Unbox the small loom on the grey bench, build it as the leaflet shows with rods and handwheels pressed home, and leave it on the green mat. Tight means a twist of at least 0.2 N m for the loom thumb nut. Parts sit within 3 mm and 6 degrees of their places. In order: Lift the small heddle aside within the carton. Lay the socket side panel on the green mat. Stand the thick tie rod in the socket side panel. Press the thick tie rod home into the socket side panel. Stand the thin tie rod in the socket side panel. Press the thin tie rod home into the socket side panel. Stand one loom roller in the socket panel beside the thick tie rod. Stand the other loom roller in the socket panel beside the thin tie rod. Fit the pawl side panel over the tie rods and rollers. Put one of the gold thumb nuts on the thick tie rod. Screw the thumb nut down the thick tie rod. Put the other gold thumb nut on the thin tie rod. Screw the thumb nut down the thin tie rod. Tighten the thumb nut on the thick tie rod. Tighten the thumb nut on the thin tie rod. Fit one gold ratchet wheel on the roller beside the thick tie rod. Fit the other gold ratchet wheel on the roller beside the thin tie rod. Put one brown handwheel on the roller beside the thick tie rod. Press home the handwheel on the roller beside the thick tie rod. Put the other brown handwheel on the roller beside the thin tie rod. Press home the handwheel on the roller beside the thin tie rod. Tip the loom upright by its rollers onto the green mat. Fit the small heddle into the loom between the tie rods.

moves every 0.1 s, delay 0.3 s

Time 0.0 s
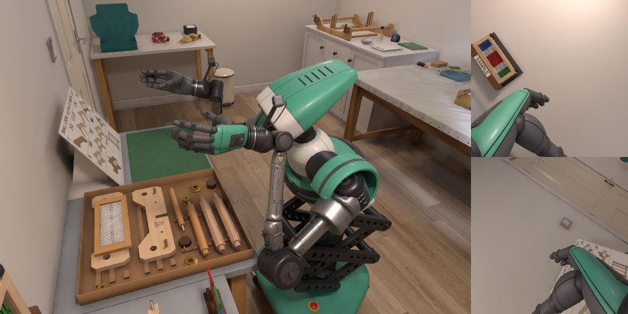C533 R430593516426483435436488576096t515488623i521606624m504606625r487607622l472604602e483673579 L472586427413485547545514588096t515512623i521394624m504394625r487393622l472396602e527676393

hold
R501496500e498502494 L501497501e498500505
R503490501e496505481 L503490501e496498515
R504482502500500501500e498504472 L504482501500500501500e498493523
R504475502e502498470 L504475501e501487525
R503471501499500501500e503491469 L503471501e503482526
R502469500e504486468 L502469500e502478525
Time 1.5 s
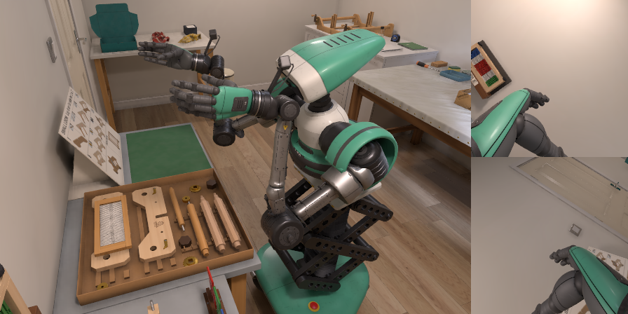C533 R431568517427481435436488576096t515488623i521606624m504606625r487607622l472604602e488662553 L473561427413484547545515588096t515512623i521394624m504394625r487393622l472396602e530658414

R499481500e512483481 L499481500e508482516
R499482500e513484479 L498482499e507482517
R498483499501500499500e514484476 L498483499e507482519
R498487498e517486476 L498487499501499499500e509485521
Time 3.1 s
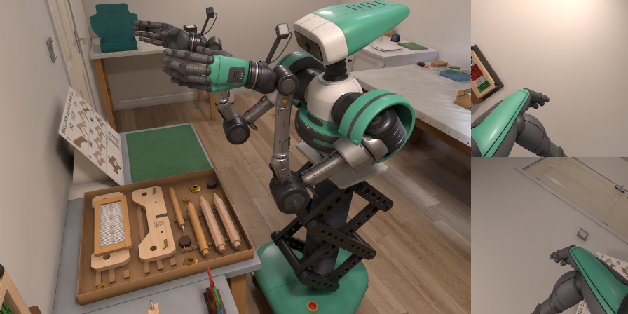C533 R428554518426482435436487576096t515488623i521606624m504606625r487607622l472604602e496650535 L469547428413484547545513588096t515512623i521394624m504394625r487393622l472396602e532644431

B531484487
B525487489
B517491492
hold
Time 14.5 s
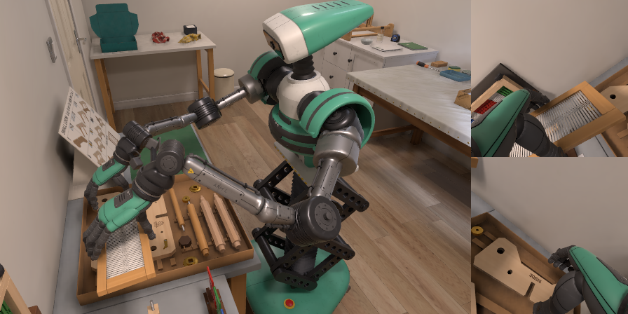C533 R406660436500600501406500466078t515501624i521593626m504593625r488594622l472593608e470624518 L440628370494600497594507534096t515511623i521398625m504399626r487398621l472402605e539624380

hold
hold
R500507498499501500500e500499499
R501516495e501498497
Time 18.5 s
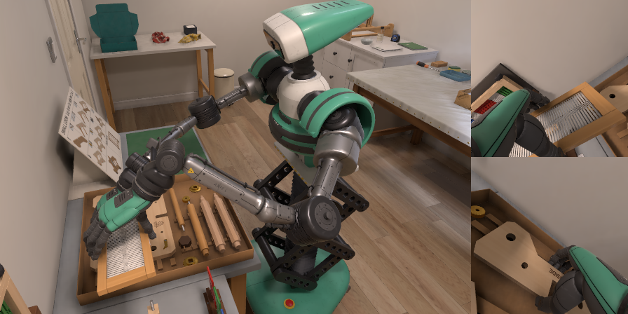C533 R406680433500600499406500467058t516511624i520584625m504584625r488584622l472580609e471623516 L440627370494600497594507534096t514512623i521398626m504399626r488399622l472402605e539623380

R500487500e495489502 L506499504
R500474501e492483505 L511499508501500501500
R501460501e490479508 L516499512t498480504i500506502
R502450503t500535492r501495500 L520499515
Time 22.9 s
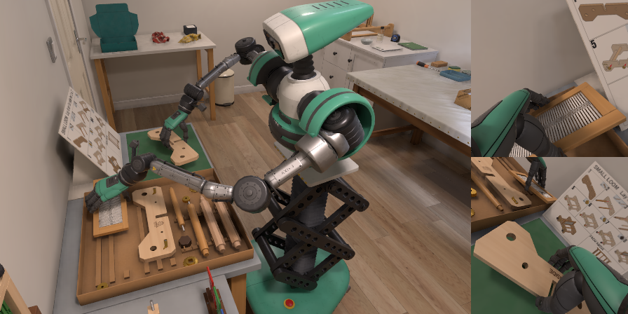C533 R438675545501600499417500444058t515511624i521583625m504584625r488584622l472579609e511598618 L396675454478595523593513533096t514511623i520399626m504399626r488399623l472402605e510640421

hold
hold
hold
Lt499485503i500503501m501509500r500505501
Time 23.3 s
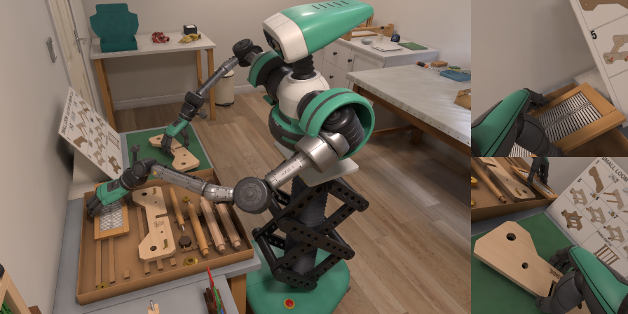C533 R438679545501600499417500444058t515511624i521583625m504584625r488584622l472579609e510599618 L396677454478595523593513533096t514511623i520399626m504399626r488399623l472402605e510640421

R500501500 Lt499495501i500501500m500503500r500502500
R500503500 L501500499t500501500i500499500m500499500r500499500
R500504500 Lt500501499i500498499m500498500r500498500l500498499
R500504500500499501500
R500504500 Ll500501500
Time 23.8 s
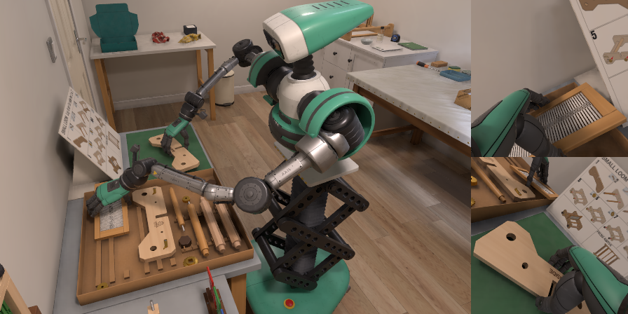C533 R438680545501600499417500444058t515511624i521583625m504584625r488584622l472579609e510599618 L396677454478595523593513534096t514513622i521399626m504399626r487399622l472402605e510640421

R500505499 Li500497499l500502501
R500504499 Li500496499
R500505500
R500507500
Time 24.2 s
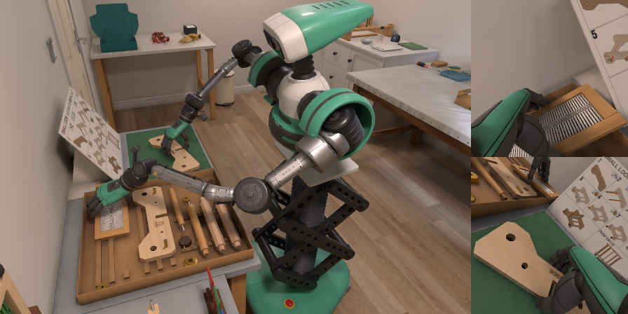C533 R437682545500600499418500443058t515511624i521583625m504583625r488584622l472579609e509600617 L396677454478595523593514534096t514514622i520400626m504398626r487397623l472402605e510640421

R500499500 Li500497499m500497499r500497499l500498499
Rm502489498r500495499 Lt501500501m500496499l500497498
Lr500497499l500496498
Lr500498499l500496498
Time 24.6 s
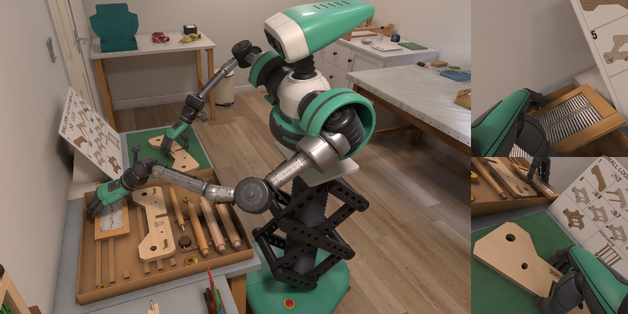C533 R437682545500600499418499443058t515510624i521583625m503583625r488583622l472579609e509600617 L396677454478595523593514534096t514513622i521395625m504397626r487396622l472402605e510640421

hold
hold
R501500500t500524497i500488499m500492499r500497500
Rt500506500i500497500m500498500r500499500
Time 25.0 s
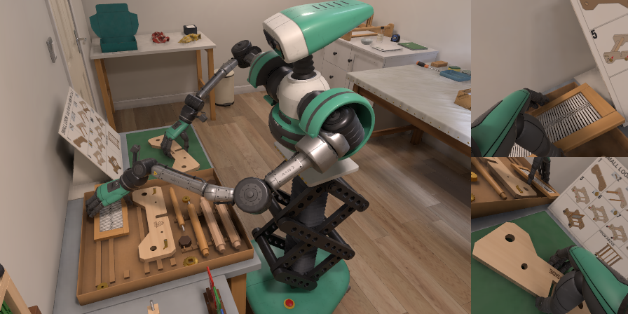C533 R437682545500600499418499443058t514510624i521583625m505583625r488583621l472579609e509600617 L396677454478595523593513534096t515513623i521394624m504394625r487393621l472397603e510640421

Rt500499500i500501500m500501500r500501500l500501500
Rt500499500i500502500m500502500r500502500l500502500 Li500499500
Rt500499500i500502500m500502500r500502500l500503500 Lm500499500r500499500l500499499
Rt500498500i500502500m500503500r500503500l500503500 Lm500499499l500498499
Rt500493499i500506500m500507500r500506500l500509500
Rt500492500i500508500m500512500r500508500l500510499
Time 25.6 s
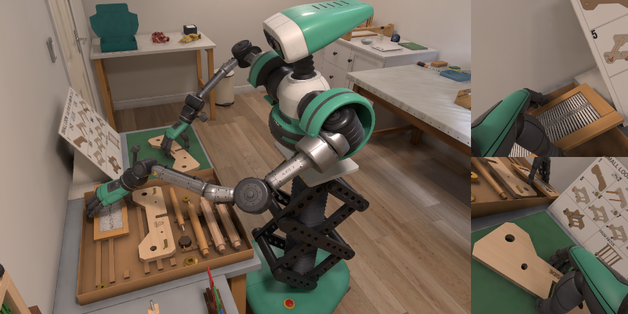C533 R437682545500600499418499443063t514507624i521586625m505585625r488586621l472582609e509600617 L396677454478595523593513534096t515513623i521395624m504393625r487392621l472396602e510640421

Rt501495500i500505500m499512500r500505500 Lt500501500
Rt501499500m499509500l500504498
hold
Rt500501500 Ll500499500
Rm500501500
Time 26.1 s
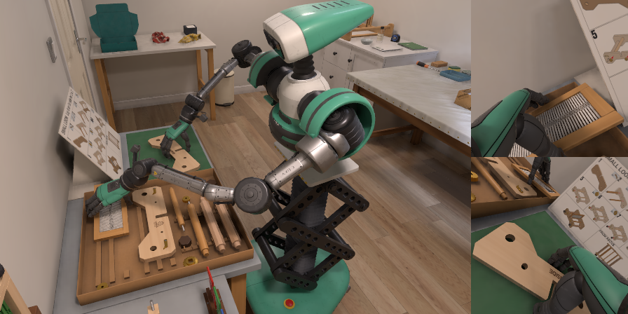C533 R437682545500600499418499443080t515500624i521593626m504597625r488593621l472592608e509600617 L396677454478595523593513534096t515514623i521395624m504393625r487392621l472395602e510640421

Rm500499500
Rm500498500
R500497500m500497500 L500497500
R500489500m500497500 L500487500
R500479500m500497500 L500475500
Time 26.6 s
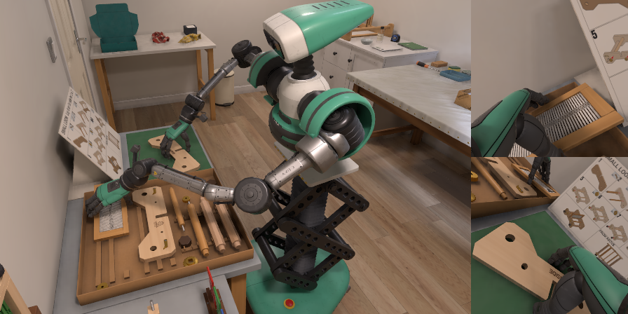C533 R437682545500600499418499443080t515501624i521593626m504599625r488593621l473591609e509600617 L396677454478595523593513534096t515514622i521395624m504393625r487392621l472396602e510640421

R501472500m500496500 L501464500
R501470500 L501457500
R500474500 L500450500
R499481500 L500449500
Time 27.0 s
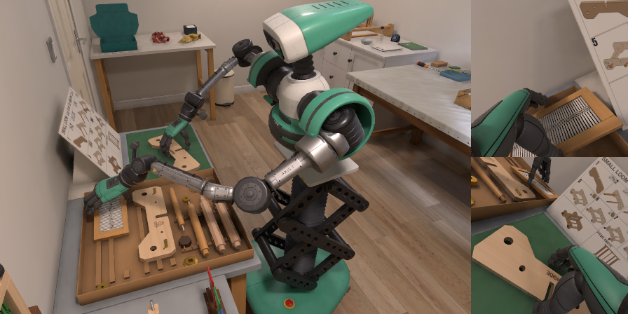C533 R437677545500600499418499443078t515501624i521593626m504595625r488593621l473591609e511598618 L396671454478595523593514534096t515514622i521395624m504393625r487392621l472396602e509638420

R500491500 L500453500
L500460500e492481497
L500470500
L500479499m500499500
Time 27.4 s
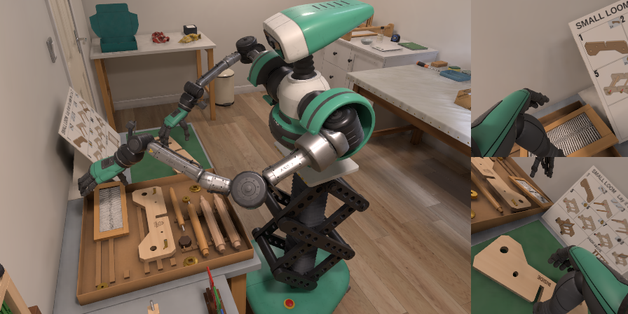C533 R437667545500600499418499443077t515501624i521593626m504592625r488593621l473591609e513596619 L396651454478595524593514534096t515514622i521395624m504393625r487392621l472396602e506631419

R500499500 L500489500
hold
hold
hold
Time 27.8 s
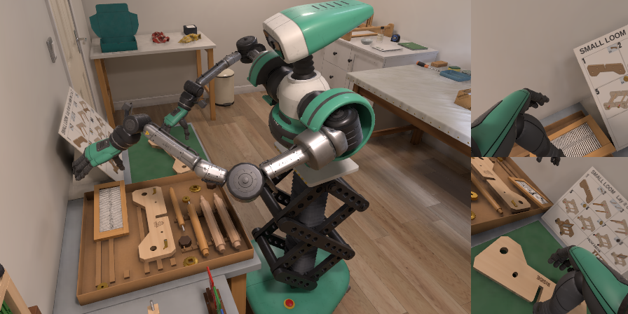C533 R437667545500600499418500443077t515501624i521593626m504592625r488593621l473591609e513596619 L396640454478595524593513534096t515514622i521395624m504392625r487392621l472396602e504626418

R500496500e500495500 L501495500e501500504
R500488500e500486500 L501486500500500501500e503496511
R500478501e500477500 L501476500e504488517
R501472501e501473500 L501471500e504481519
R501472500e501475500 L501472500e503479518
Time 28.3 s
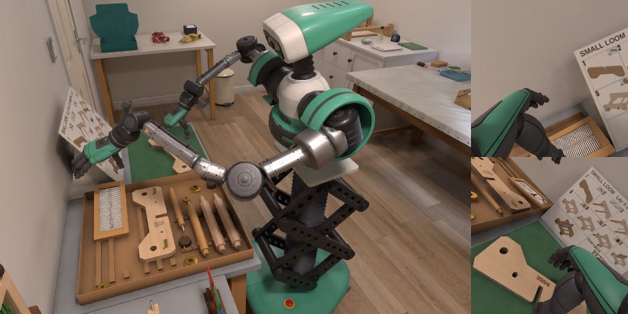C533 R437666545500600499418500443077t515501624i521593626m504592625r488593621l473591609e513593619 L396638454478595524593514534096t515514622i521395624m504392625r487392621l472396602e504626420

R501477500e500478500 L500477499e503480515
R500481500e500481500 L499482499e504481514
R499484500e499482500 L499485500e504481514
R499489500e498485500 L499490500e505484514
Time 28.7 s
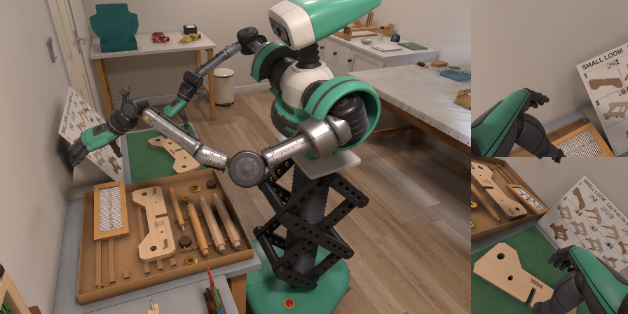C533 R438655545500600499418499443077t515501624i521593626m504592625r488593621l473591609e514583619 L397626454477594524593514533096t515514622i521395624m504392625r487392621l472396602e506618427

Re498492499 L500497500e503493511
hold
hold
L499499499
